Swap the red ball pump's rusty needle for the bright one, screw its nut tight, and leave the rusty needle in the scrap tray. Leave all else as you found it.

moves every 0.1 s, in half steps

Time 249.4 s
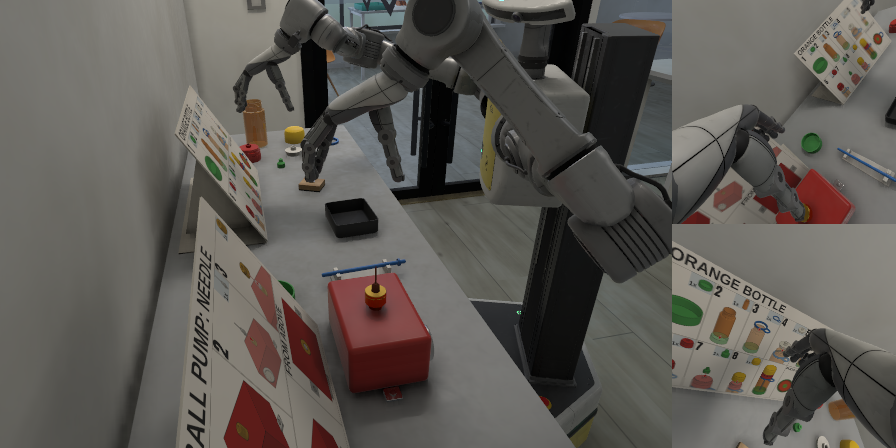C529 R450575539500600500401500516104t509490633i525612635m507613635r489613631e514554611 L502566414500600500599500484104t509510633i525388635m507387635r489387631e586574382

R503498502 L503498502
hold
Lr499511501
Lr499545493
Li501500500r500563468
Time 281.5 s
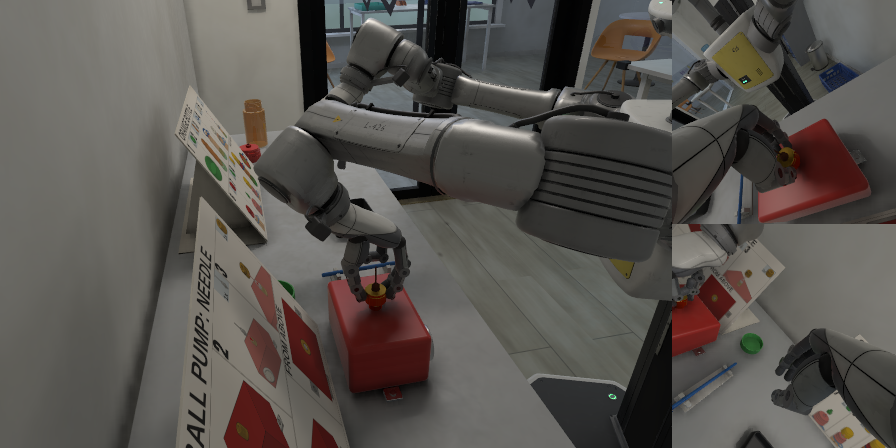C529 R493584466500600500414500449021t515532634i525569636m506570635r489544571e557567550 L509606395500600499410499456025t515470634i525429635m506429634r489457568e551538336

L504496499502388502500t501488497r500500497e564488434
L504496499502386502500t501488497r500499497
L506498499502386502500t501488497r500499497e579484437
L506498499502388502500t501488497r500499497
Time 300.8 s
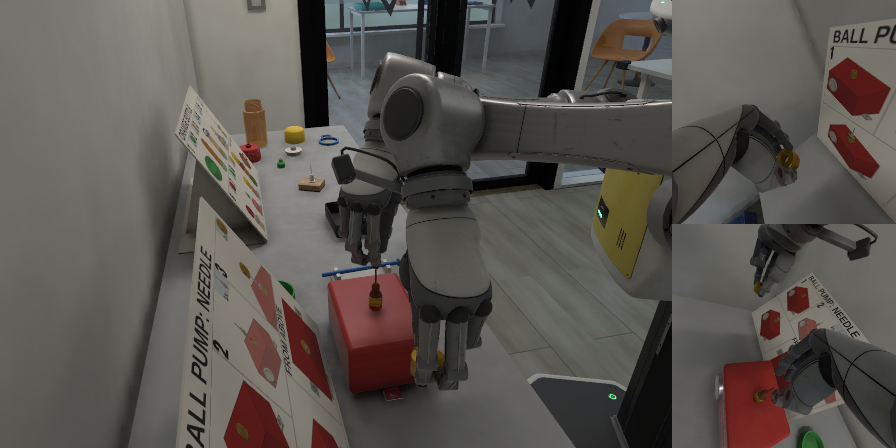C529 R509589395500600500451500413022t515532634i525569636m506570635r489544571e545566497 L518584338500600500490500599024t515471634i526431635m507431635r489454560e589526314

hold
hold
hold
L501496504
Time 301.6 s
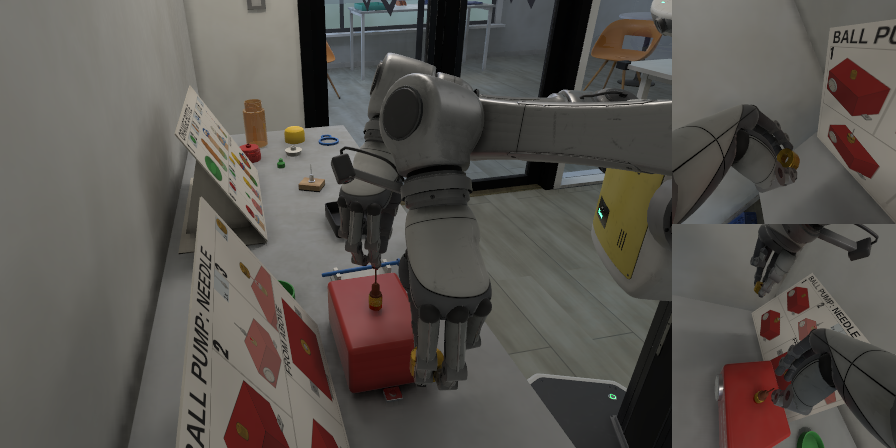C529 R509589395500600500451500413022t515532634i525569636m506570635r489544571e545566497 L518584338500600500490500599024t515471634i526431635m507431635r489454560e589526314

R505540505500498502500
R503548505
R501544504
R502540502
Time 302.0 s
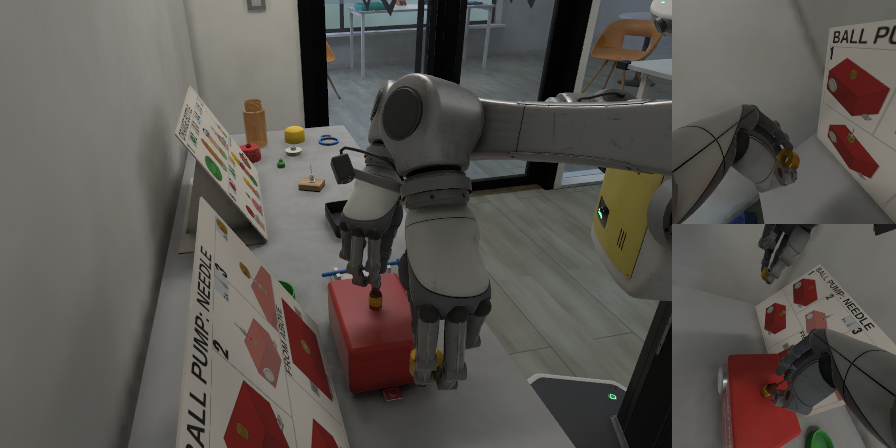C529 R509599395500600500452500412022t515532634i525569636m506570635r489544571e544572499 L518584338500600500490500599024t515471634i526431635m507431635r489454560e589526314

R504536501
R505522503e499510504
Le499494504
hold
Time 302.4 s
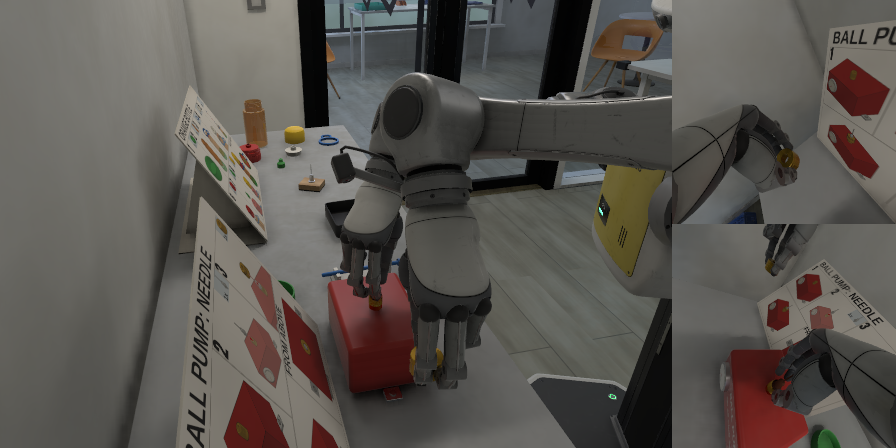C529 R509603395500600500452500412022t515532634i525569636m506570635r489544571e544575500 L518584338500600500490500599024t515471634i526431635m507431635r489454560e588524314

hold
hold
R502498502
Rt501504500i500496500m500496500
Rt501505500i500494500m500495500
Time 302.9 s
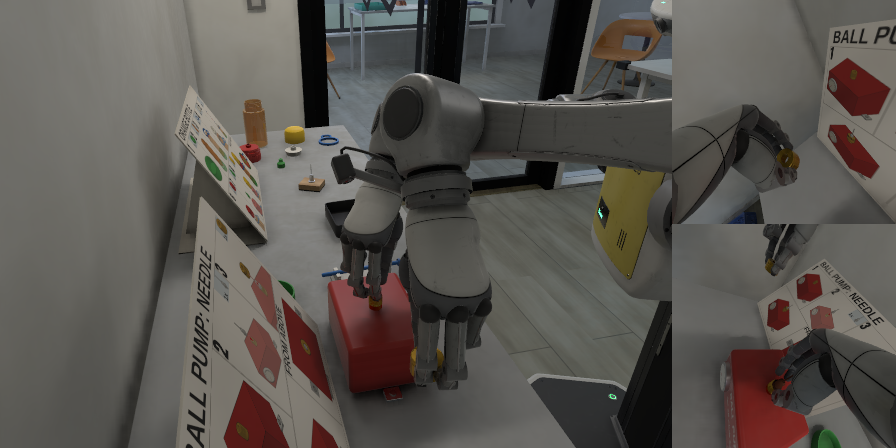C529 R509603395500600500452500412021t515532634i525569636m506570635r489544571e544575500 L518584338500600500490500599024t515471634i526431635m507431635r489454560e589525314

Rt501505500i500494500m500495500
Rt501504500i500494500m500495500
Rt501504500i500494500m500495500
Rt501504500i500494499m500495499
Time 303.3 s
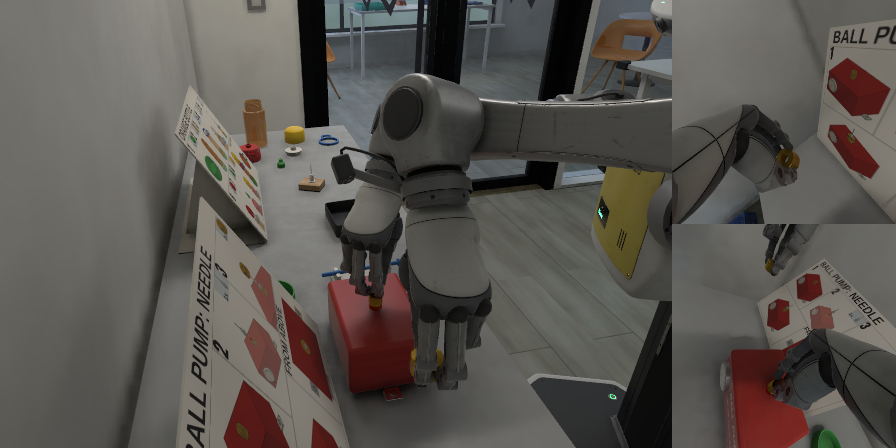C529 R509603395500600500452500412007t517538634i525561636m506562636r489544571e544575500 L518584338500600500490500599024t515471634i526431635m507431635r489454560e589525314

Rt501504500i500494499m500495499
Rt500502499i500498499m500499499
Rt501507498i499497499m500497499r500500498
Rt501511496i499496498m500496498r500500497
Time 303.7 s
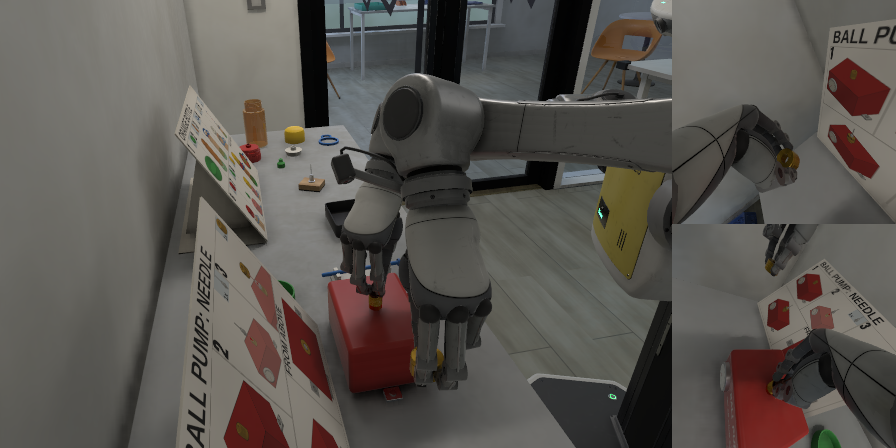C529 R509603395500600500452500412004t517539634i526558636m507561635r489544571e544575500 L518584338500600500490500599024t515471634i526431635m507431635r489454560e589525314

Rt501511496i499495498m500495498r500500497
Rt501511496i499494498m500494497r500500497
Rt501510497i498494498r500500497
Rt501510497r500500497
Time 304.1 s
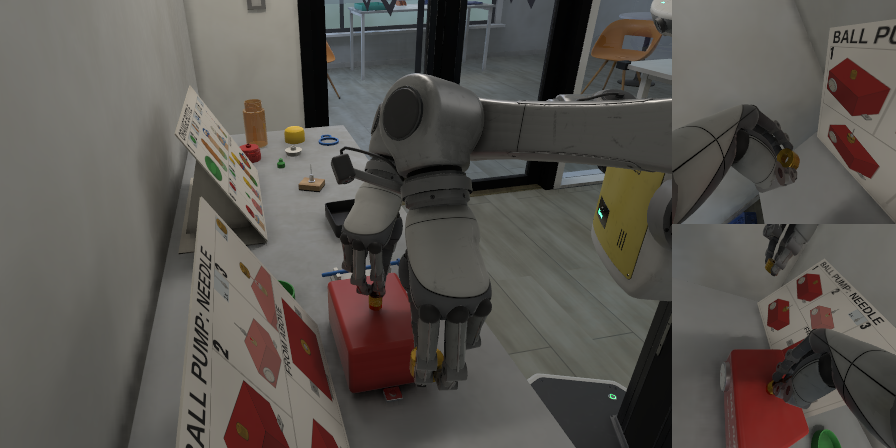C529 R509603395500600500452500412002t517541634i526557635m507560635r489544567e544575500 L518584338500600500490500599024t515471634i526431635m507431635r489454560e589525314

Rt501510497r500501497
R502490502
R502476502t501510496r500501497
R502462502t501510496r500501497
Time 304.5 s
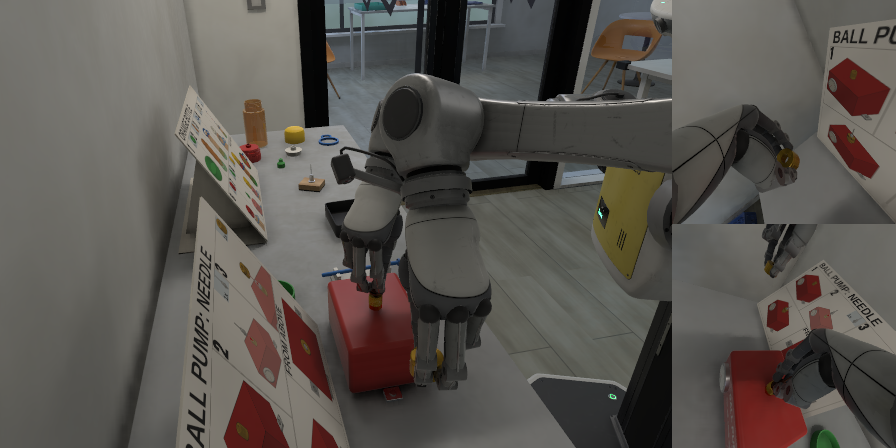C529 R509601395500600500452500412002t517541634i526557635m507560635r489545563e544574500 L518584338500600500490500599024t515471634i526431635m507431635r489454560e589525314

R503450504t501510497
R501454524500504502500
R498466558503506505500t501510497r500501499e501476545
R495484591506508507500t501510497
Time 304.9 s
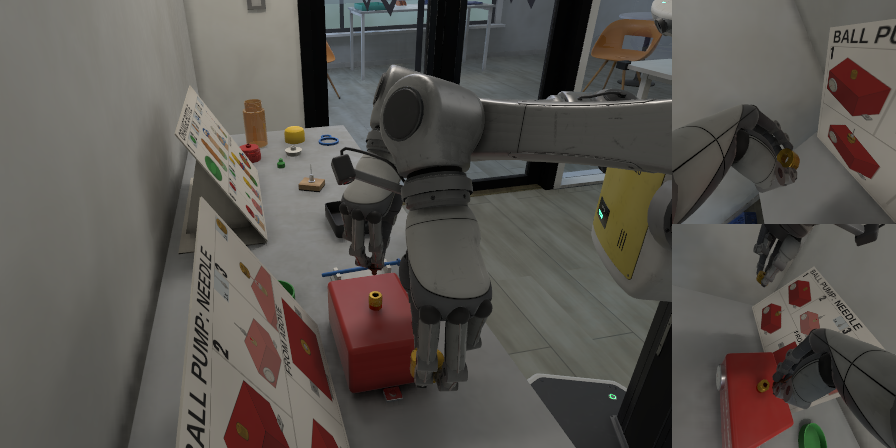C529 R509593398498600501450500413002t517541634i526557635m507560635r489546561e545569504 L518584338500600500490500599024t515471634i526431635m507431635r489454560e589525314

R495500611508510509500t501510497
R494510620508512509500t501510497
R493514624510512508500t501510497
R493514622510512508500t501510496
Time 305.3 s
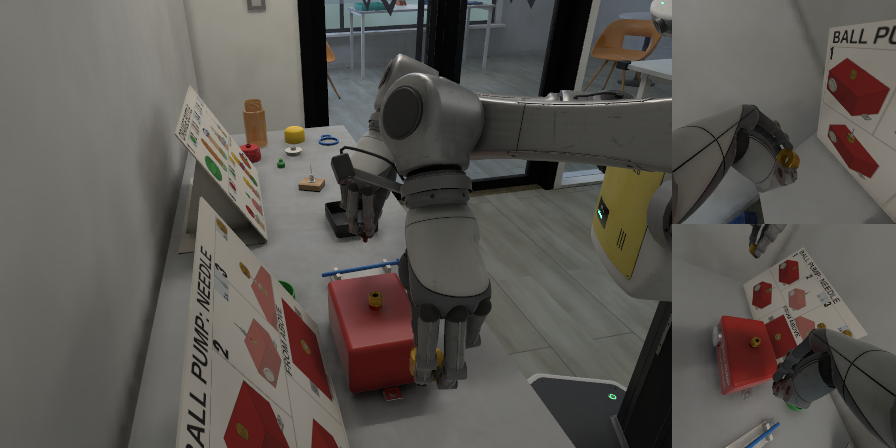C529 R507594422492599506444500417002t517541634i526557635m507560635r489547560e547570525 L518584338500600500490500599024t515471634i526431635m507431635r489454560e589525314

R495514622510512510500t501510496
R495514622510512510500t501510497
R493514624510512508500t501510497
R493512624510512508500t501510497e544502591
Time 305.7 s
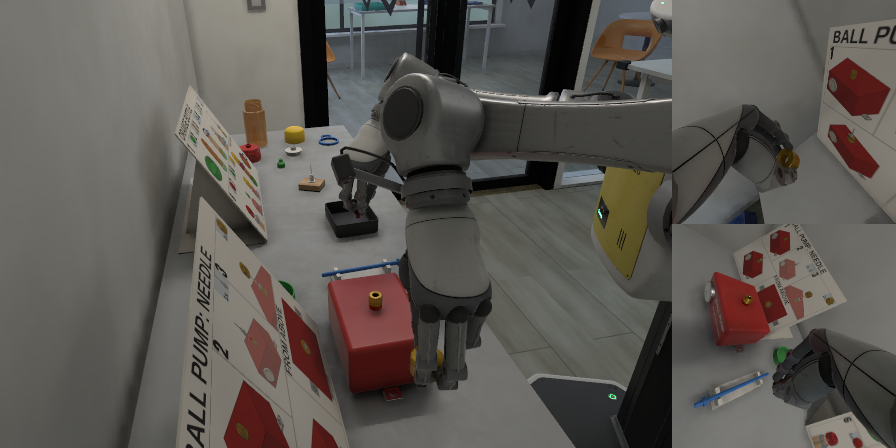C529 R505597448485598513437501423002t517541634i526557635m507560635r489547560e554572545 L518584338500600500490500599024t515471634i526431635m507431635r489454560e589525314

R493514624510512508500t501510497
R493514624510512510500t501510497 L502496502
R493512622508512511500t501510497
R494512618508512511500t501510497
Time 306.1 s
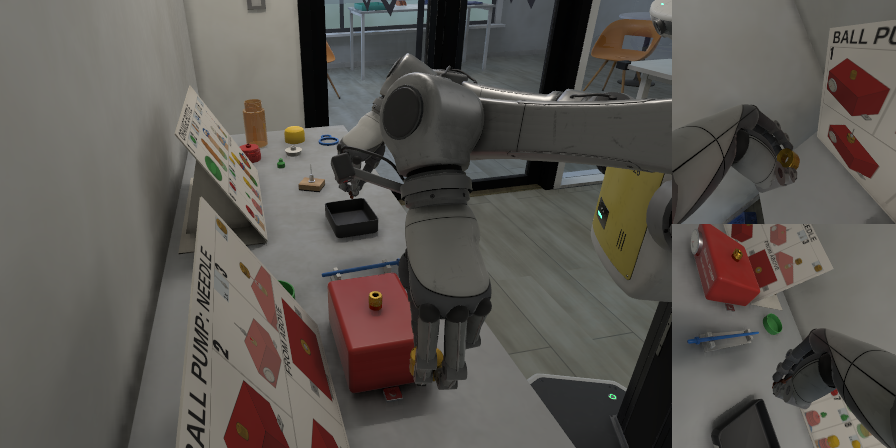C529 R503600474480596521430501429002t517541634i526557635m507560635r489547560e565574563 L518584338500600500490500599024t515471634i526431635m507431635r489454560e589526314

R493514614510514508500t501510497
R495520593508510507500t501510497
R498534558505506505500t501510497
R500534529t500510497
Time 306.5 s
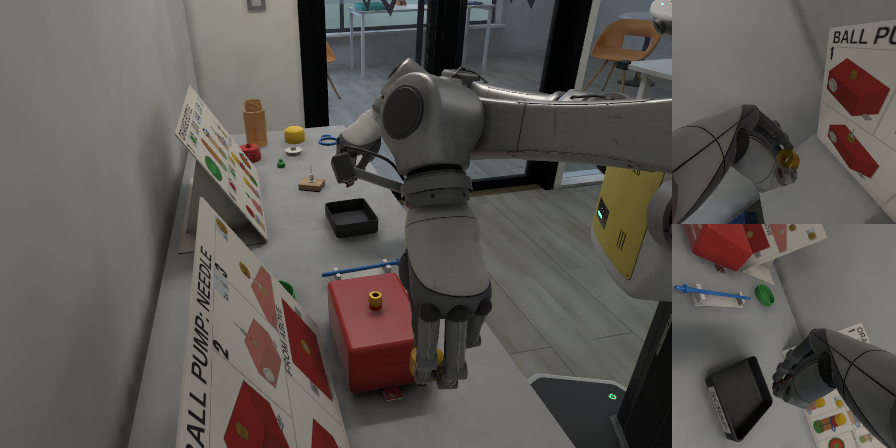C529 R502604496476593527425500434002t517541634i526557635m507560635r489547560e576577574 L518584338500600500490500599024t515471634i526431635m507431635r489454560e589526314

R502518510t500511497
Rt500511497i499495499
Rt500510496
Rt500510496i499495498m499494497
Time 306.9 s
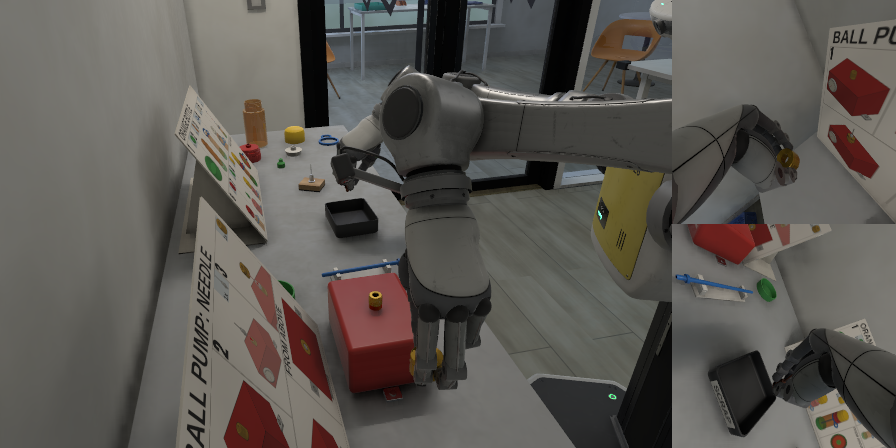C529 R502607498475593528424500435002t517541634i526557636m507560635r489547560e576579575 L518584338500600500490500599024t515471634i526431635m507431635r489454560e589526314

Rt500510496
Rt500510497
R500498500t500510497
Rt500510497
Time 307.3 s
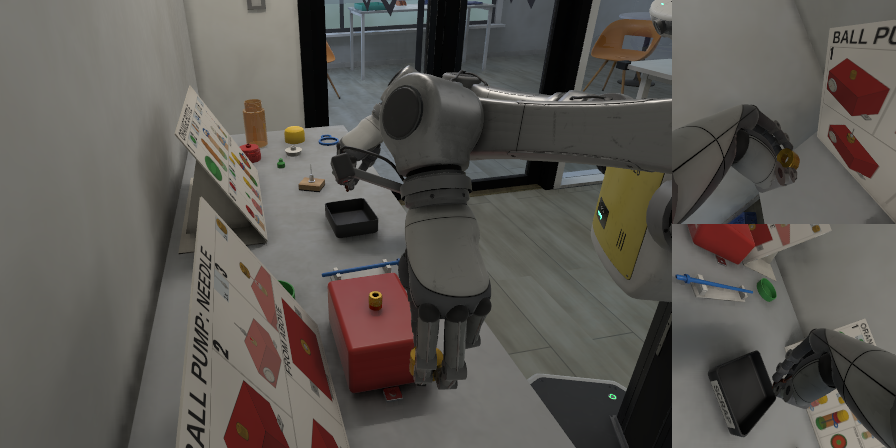C529 R502607498476593528424500435001t517541634i526557635m506560635r489547560e576579575 L518584338500600500490500599024t515471634i526431635m507431635r489454560e589526314

Rt500510497
Rt500509497
Rt500509497
R502502502t500509497
R499522506t500509497
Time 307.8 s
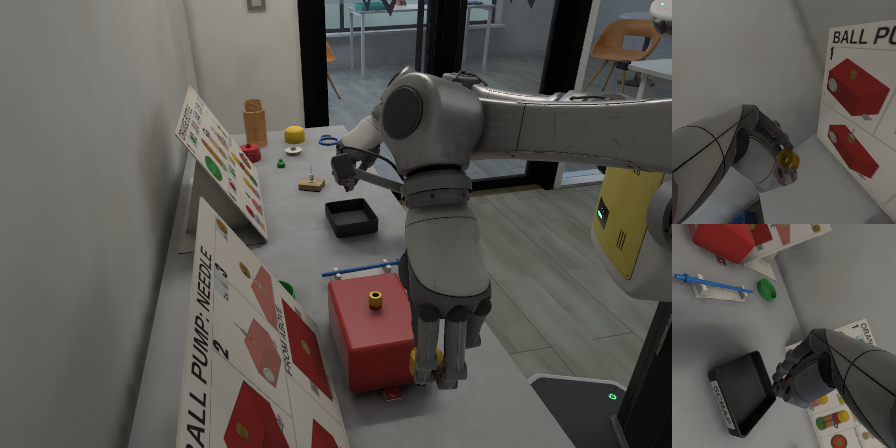C529 R501608498475593528424500435001t517542634i526557635m506560635r489547560e576579575 L518584338500600500490500599024t515471634i526431635m507431635r489454560e589526314

R494546511500498500500t500509497
R495558513t500509497
R498558509t500509497
R501548504t500509497
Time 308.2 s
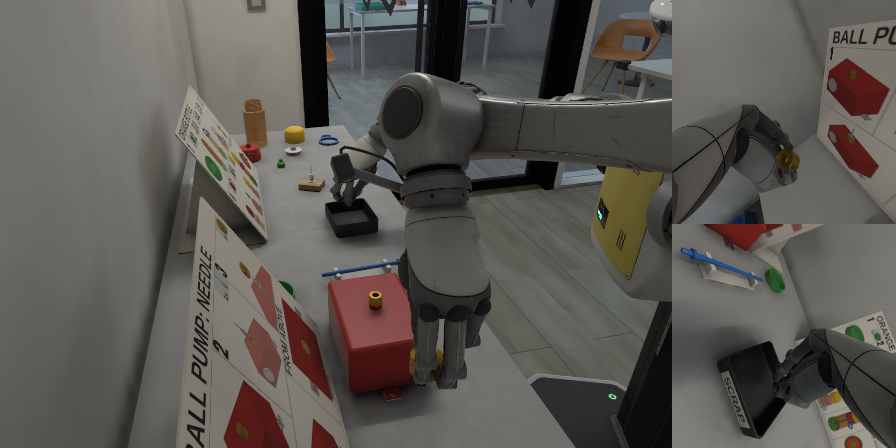C529 R500620500476593528425500434001t517542634i526557635m506560635r489547560e578586576 L518584338500600500490500599024t515471634i526431635m507431635r489454560e589526314

R502534500t500509497
R502526500t499509497
R502522502t499509497e502510500
R502512502t499509497
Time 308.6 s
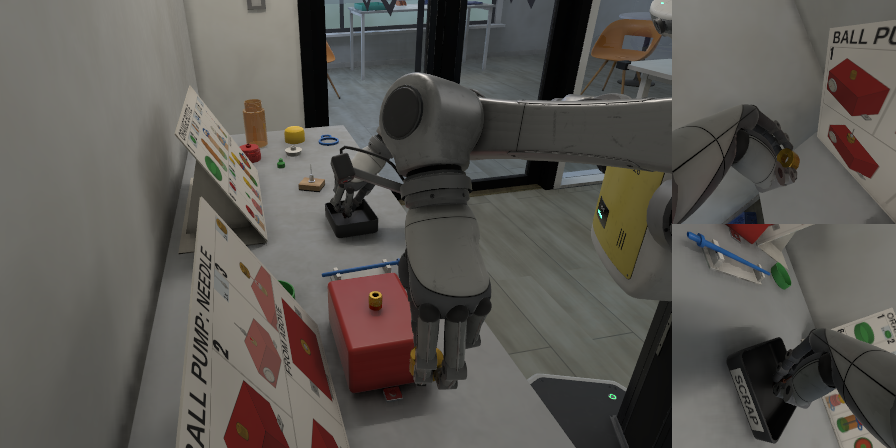C529 R500626500475593528425500434001t517542634i526557635m506560635r489547560e578590576 L518584338500600500490500599024t515471634i526431635m507431635r489454560e589525314

Rt499509497
Rt499509497
R502498502t499509497
Rt499507498i499497499m500495498
Rt500502499i500499499m500498499
R504498499t500499500i500501500m500501500
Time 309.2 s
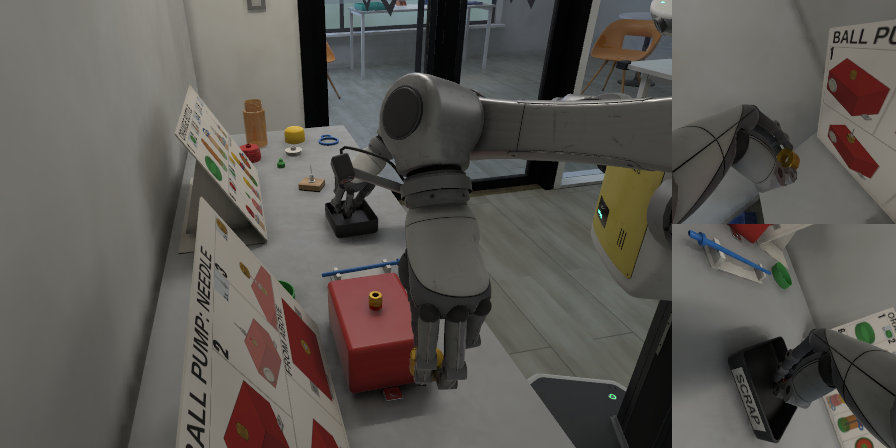C529 R500626500475593528425500434001t517541634i526557635m506561635r489547560e579590576 L518584338500600500490500599024t515471634i526431635m507431635r489454560e589525314

R504498497
R504498497t500499500i500501500m500501500
R504498499i500501500m500501500
R504496499t500497500i500503500m500503500
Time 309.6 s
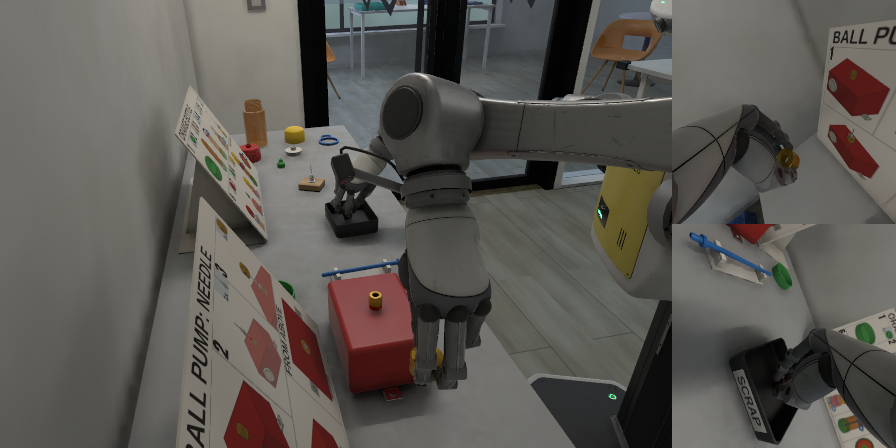C529 R500626499475593528425500434005t517539634i526558635m506563636r489547560e578590576 L518584338500600500490500599024t515471634i526431635m507431635r489454560e589525314

R502484502t499493500i500510500m500507500r500499503
R502468502t499491500i500512500m500508500r500499506
R501454504t499494500m501505500r500499506
R496442509498500498500r500499506
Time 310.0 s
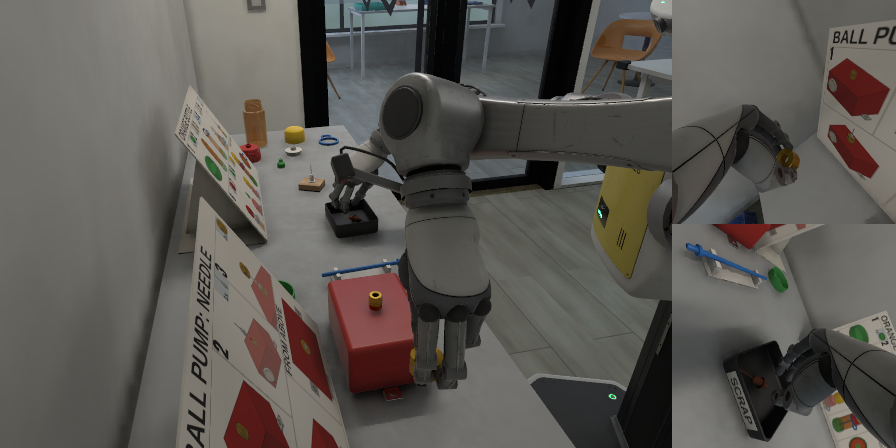C529 R501622499475593528425500434021t516532634i526569635m506570635r489545565e578587576 L518584338500600500490500599024t515471634i526431635m507431635r489454560e589525314

R486436530495504497500r500498505
R475438556491510494500
R462454584486516491500
R452472602481520490500r500500501
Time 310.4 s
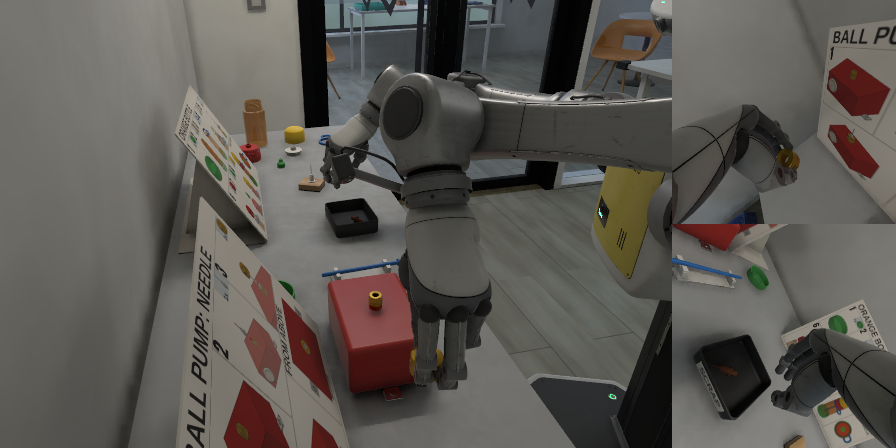C529 R495609510481595524420499440024t515531634i526571635m507571635r489543571e581579579 L518584338500600500490500599024t515471634i526431635m507431635r489454560e589525314

R449482609480520490500
R450482611481520490500
R449482609481520490500
R449482609481522490500
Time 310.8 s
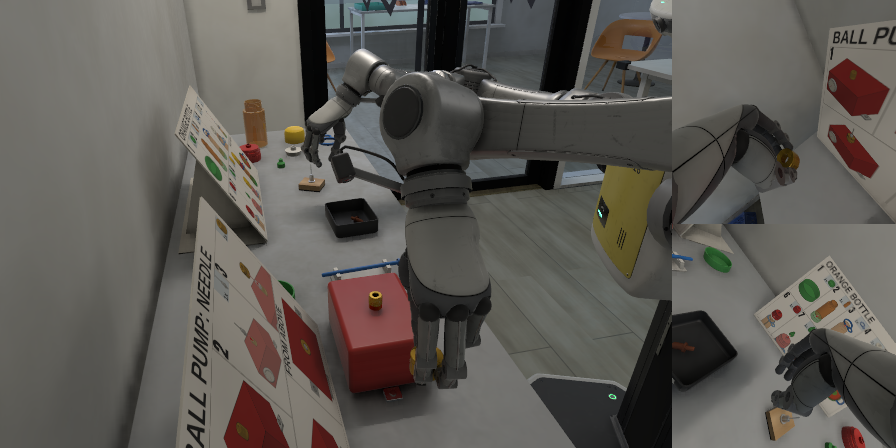C529 R484605533492599511412499452024t515531634i526571635m507571635r489543571e585577582 L518584338500600500490500599024t515471634i526431635m507431635r489454560e589525314

R454486602481522490500e488490490
R460494590484520491500e483488487
R472516563491512494500e485502489
R486534532e492520493
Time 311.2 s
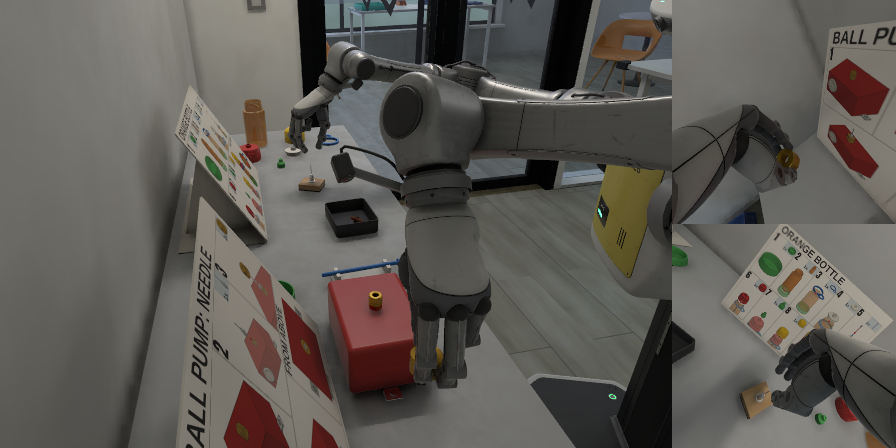C529 R476605551500600499407500464024t515531634i526571635m507571635r489543571e582575580 L518584338500600500490500599024t515471634i526431635m507431635r489454560e589525314

R496528511
hold
hold
hold
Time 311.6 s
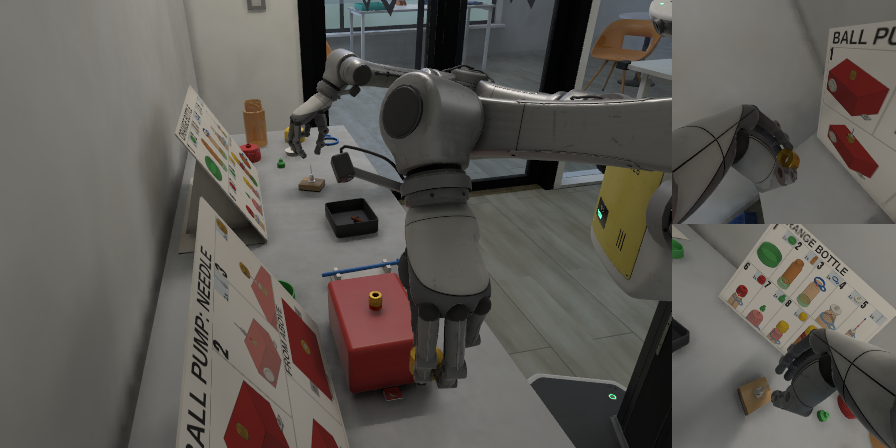C529 R475609553500600499407500464024t515531634i526571635m507571635r489543571e582577580 L518584338500600500490500599024t515471634i526431635m507431635r489454560e589525314

hold
hold
hold
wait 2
R505516493i499500500m500499500
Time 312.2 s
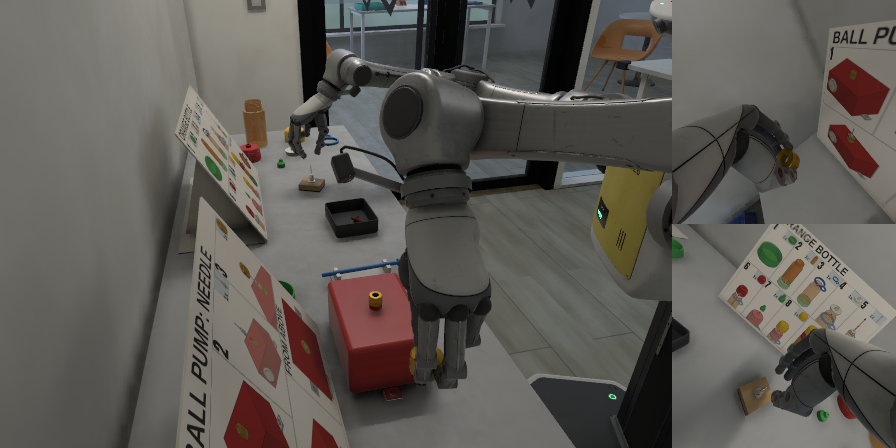C529 R475609552500600500407500464024t515531634i526571635m507571635r489543571e582578580 L518584338500600500490500599024t515471634i526431635m507431635r489454560e589525314

R506534489500500502500t500505499i499498500m500497499r500500499
R504542491t500500501i500499500m500499500r501500500
R503540495t500501500i500499500m500499500r501500500
R504538497t500499500m500501500r500500501
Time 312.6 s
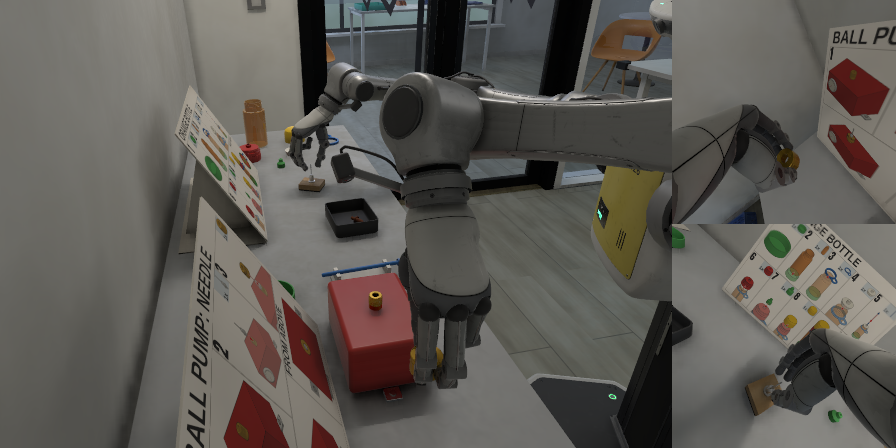C529 R476618551500600500407500464021t516532634i526570635m507569635r490543571e583582581 L518584338500600500490500599024t515471634i526431635m507431635r489454560e589525314

R504538499
R502534502t500499500m500501500
R502528502
R502516500
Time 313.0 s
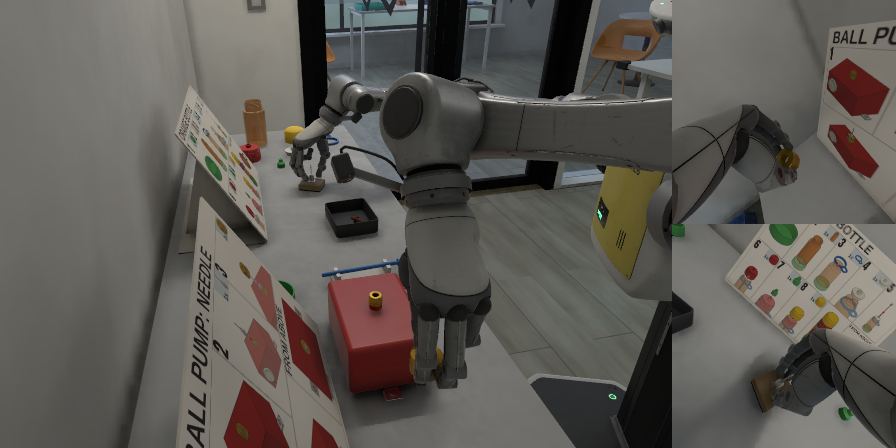C529 R476625551500600500407500464022t515532634i525570635m507570635r489543572e584586581 L518584338500600500490500599024t515471634i526431635m507431635r489454560e589525314

hold
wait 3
Rt500501500i500499500m500499500
Rt501504500i500496500m500495500
Ri500496500
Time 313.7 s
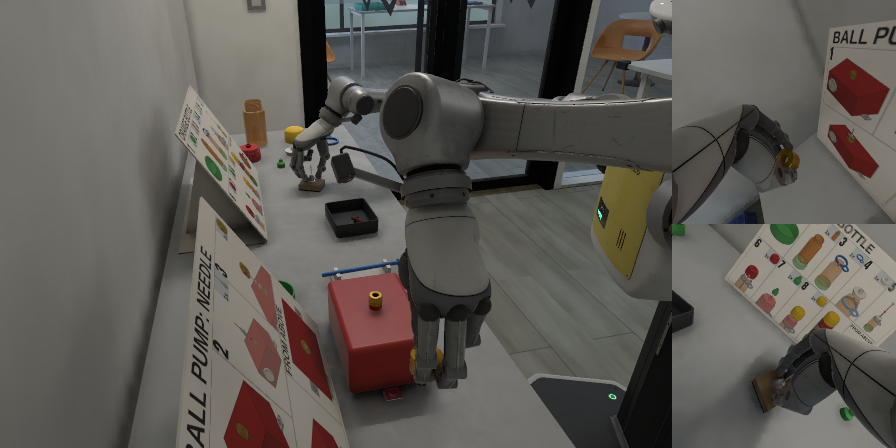C529 R476625551500600500407500464019t516533634i525568635m507568635r489543572e584586581 L518584338500600500490500599024t515471634i526431635m507431635r489454560e589525314

Ri500495500m500495500
Rt500503500i500495500m500495500
Ri500495500m500495500
Rt500503501i500495500m500495500
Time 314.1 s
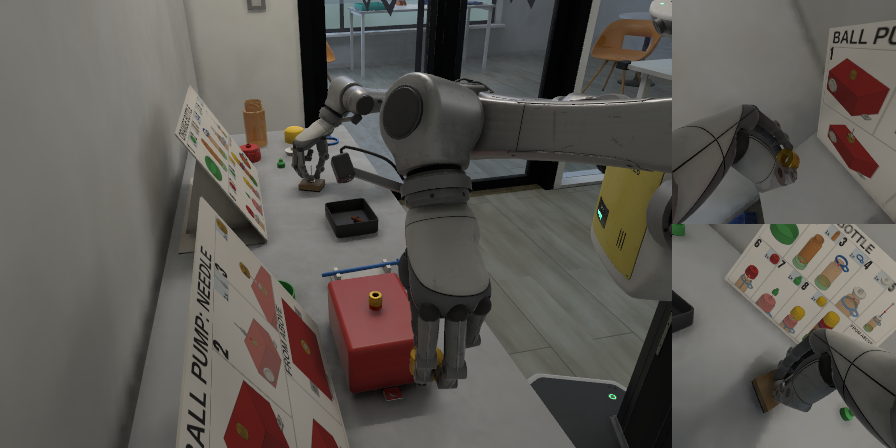C529 R476625551500600500407500464008t516537634i526562635m507561635r489543572e584586581 L518584338500600500490500599024t515471634i526431635m507431635r489454560e589525314

Rt500503501i500495500m500495500
Rt501504500i500495500m500495500
Rt500503499i500499499m500499499r500500499
Rt501508497i499497498m499498498r500500498
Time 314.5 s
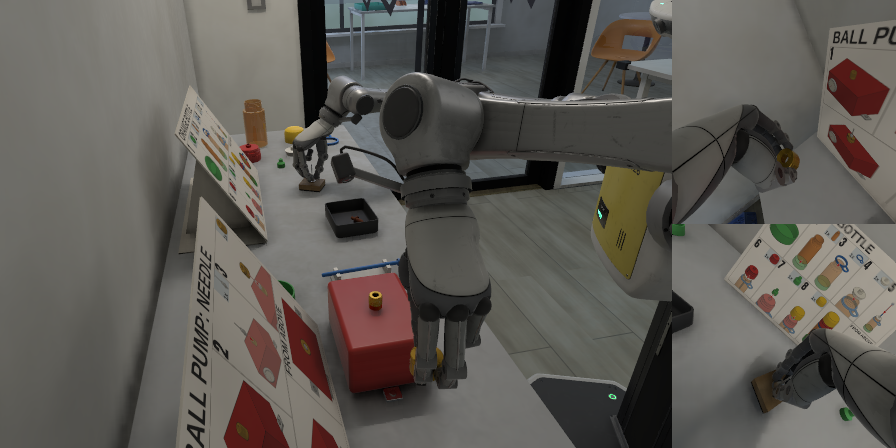C529 R476625551500600500407500464004t516538635i526559636m507558636r489544572e584586581 L518584338500600500490500599024t515471634i526431635m507431635r489454560e589525314

Rt501512496i498496498m499496497r500500497
Rt501511496i498494498r500500497
Rt500508497r500500497
Rt500506498i499494498m500497499r500500497
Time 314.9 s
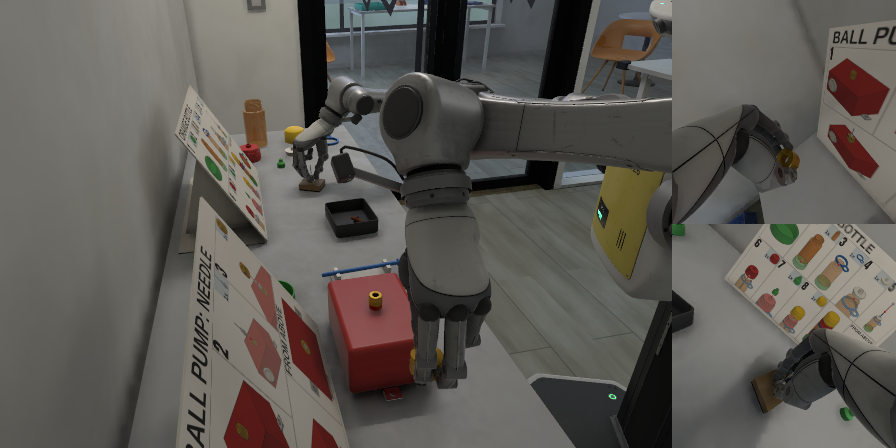C529 R476625551500600500407500464002t517540634i525559636m506558635r489544567e584586581 L518584338500600500490500599024t515471634i526431635m507431635r489454560e589525314

Rt500506498r500500497
Rt500507498i499495498r500500497
R502496500t500507498r500501497
R502482500t500507498r500501497
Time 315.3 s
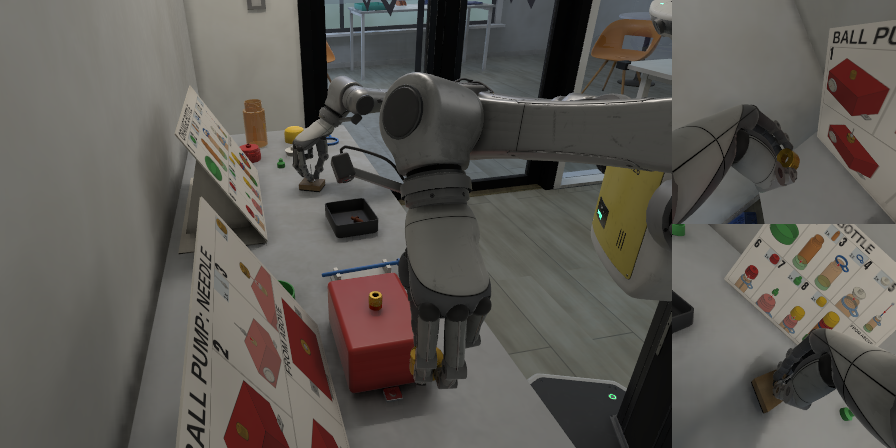C529 R476625551500600500407500464003t517539634i526559635m506558635r489544563e584586581 L518584338500600500490500599024t515471634i526431635m507431635r489454560e589525314

R502466500t500507498
R502452500t500507498r500501498
R504446497t500507498
R507436476500496500500t500507498r500502499e486466493
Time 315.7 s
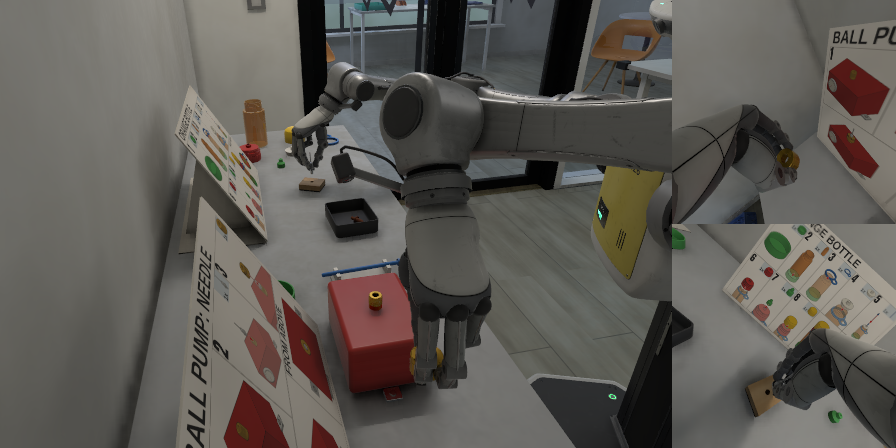C529 R476615550499600500407499464003t517539634i526559635m506558635r489545561e583582581 L518584338500600500490500599024t515471634i526431635m507431635r489454560e589525314

R514432448500490500500t500507498
R521448414500484500500t499507498
R526468390500478500500t499507498
R528478378500476500500t499508498
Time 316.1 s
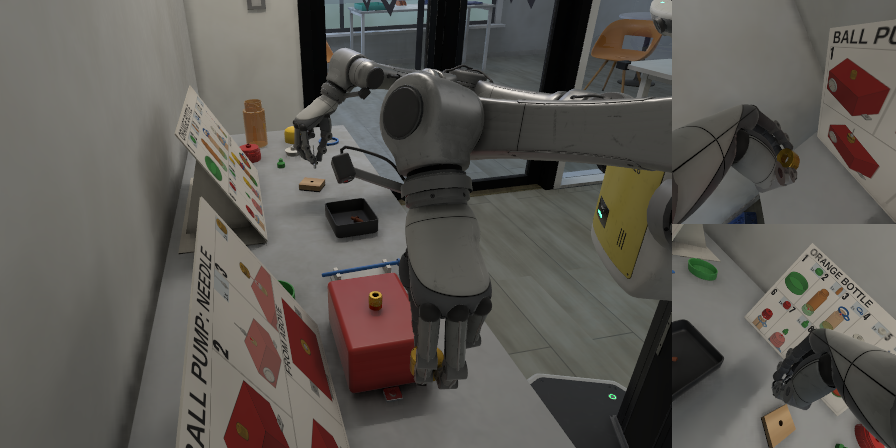C529 R480606531499600500412499452003t517539634i526559635m506557635r489547561e580577579 L518584338500600500490500599024t515471634i526431635m507431635r489454560e589525314

R529482375500476498500t499509497i499495498
R529480375500476498500t500510497i499494498m500496498e462492465
R529480377500476498500t499510497e462490463
R529478375500476500500t499510497e458492458
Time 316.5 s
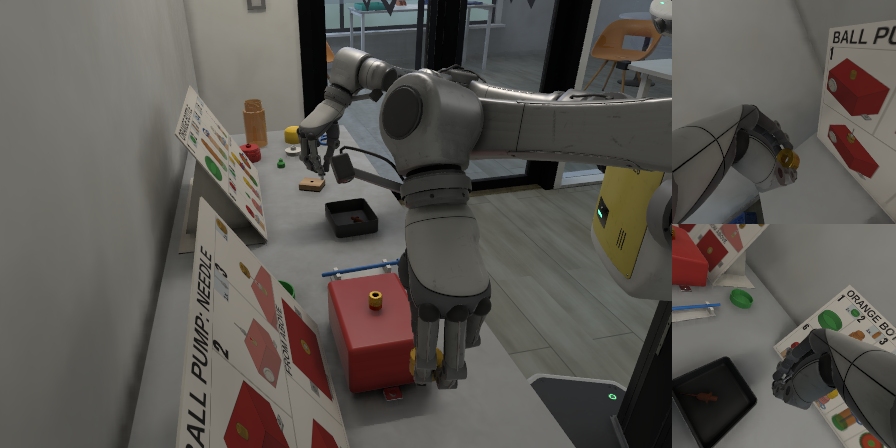C529 R485602504500600501422501437002t517540634i526559635m507558635r489547561e573576572 L518584338500600500490500599024t515471634i526431635m507431635r489454560e589525314

R529480377498476500500t499510497i498494498e458494454
R529482377498476498500t499510497
R528480378498476498500t499510497
R528478378500476500500t499510497
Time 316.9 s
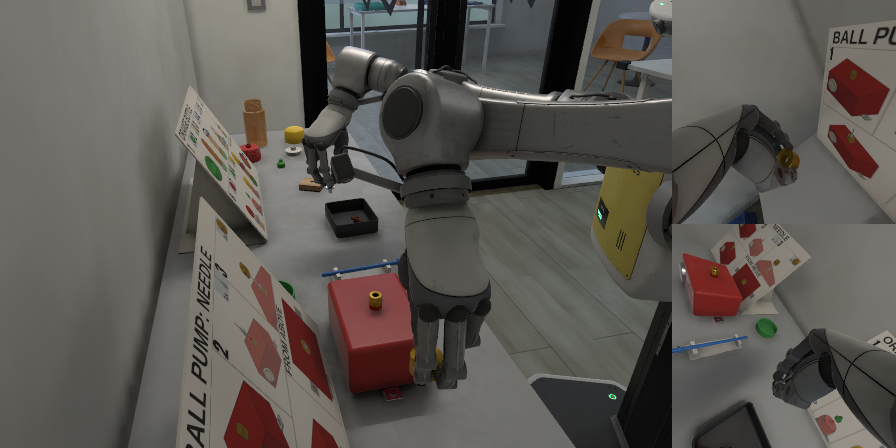C529 R491598477500600500434500425002t517540634i526559635m507558635r489547561e564574561 L518584338500600500490500599024t515471634i526431635m507431635r489454560e589526314

R530480379500476500500t499506498i499495498m500497499
R530478379498476500500t498506498
R530478379498476500500t498506498
R529480377498476500500t499507498i499496499e462482416
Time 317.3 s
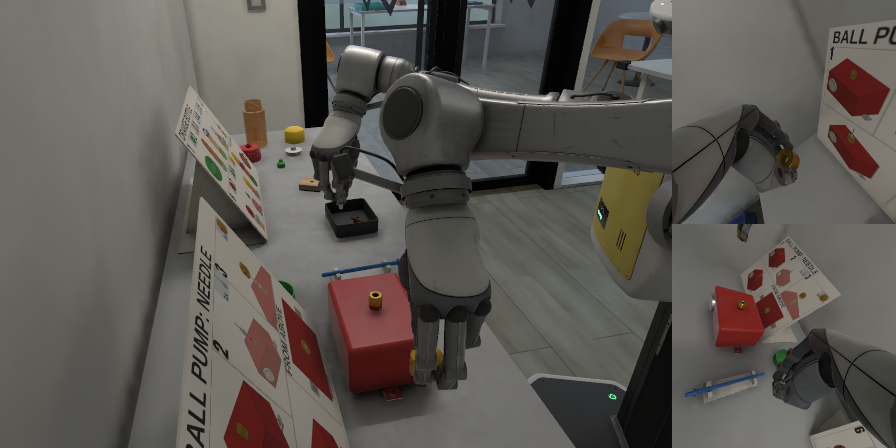C529 R497594451500600501449501414002t517539634i526558635m507557635r489547561e554571545 L518584338500600500490500599024t515471634i526431635m507431635r489454560e589525314

R529480377498476500500t499507498
R530480379498476500500t499508498
R530480379498476500500t499509497i498495498m500497498
R530478379498478500500t499510497i498494498m500496498
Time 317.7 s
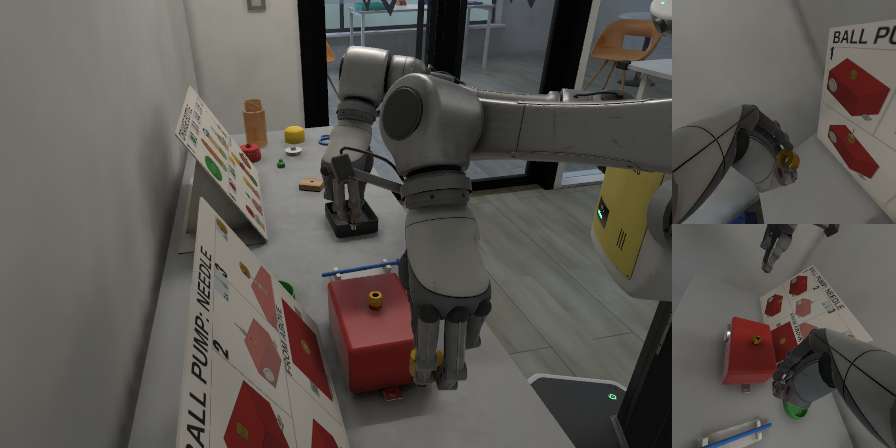C529 R502590424501600500465501406002t517540634i526559636m507558635r489547561e547567525 L518584338500600500490500599024t515471634i526431635m507431635r489454560e589525314

R530478379498476500500t499510497
R528482390498476502500t499510497
R526488401498476502500t498510497i499493497
R519504425498484502500t498509497
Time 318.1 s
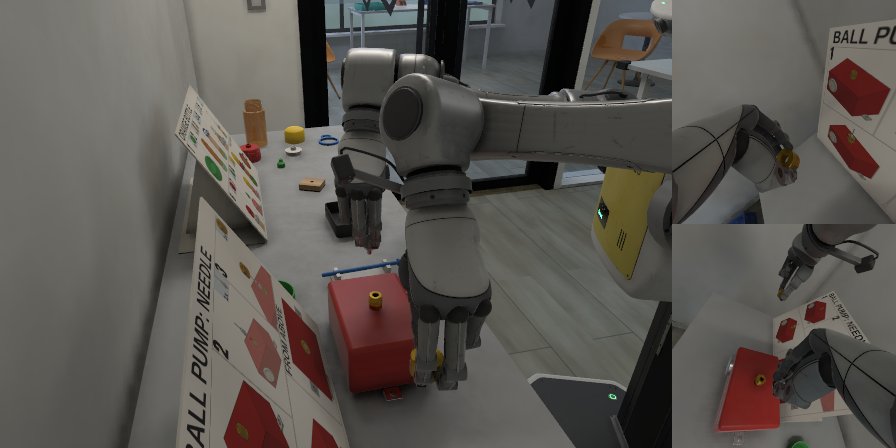C529 R507587401500600501482501402002t517540634i526558635m507558635r489547561e545564503 L518584338500600500490500599024t515471634i526431635m507431635r489454560e589525314

R513524446498492500500t498510497
R508542472t498510497i498494498e497520476
R506548491t498506498i498496499m500497499
R504532499t498507498
